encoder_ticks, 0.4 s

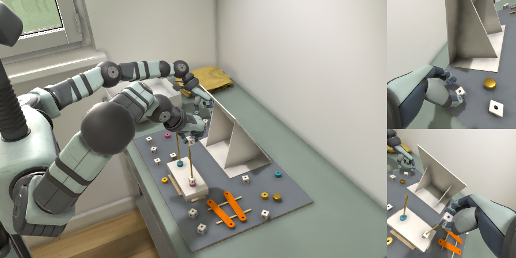R joints 147 25 55 119 46 -2 8, 483 -53 980, 0 25 -97, 100 2 1, 15, tips 13 24 104, 20 52 105, 5 52 105, -8 36 48. L joints 97 26 25 32 -21 -55 -34, 668 267 813, -17 -26 -95, -83 55 0, 33, tips 12 -16 105, 20 -62 105, 5 -62 105, -8 -34 56. Torso joints 613. Base. Camera 187 -862 1629, 29 76 -58, 91 -40 -7
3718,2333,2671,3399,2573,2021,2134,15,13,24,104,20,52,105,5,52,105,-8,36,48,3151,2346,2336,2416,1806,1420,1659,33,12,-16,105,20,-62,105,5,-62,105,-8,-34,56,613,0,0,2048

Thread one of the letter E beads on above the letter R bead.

3725,2326,2676,3421,2584,2028,2171,1,13,31,102,20,48,104,5,50,105,-8,36,48,3153,2347,2335,2417,1806,1420,1660,33,12,-16,105,20,-61,105,5,-62,105,-8,-34,56,613,0,0,2048
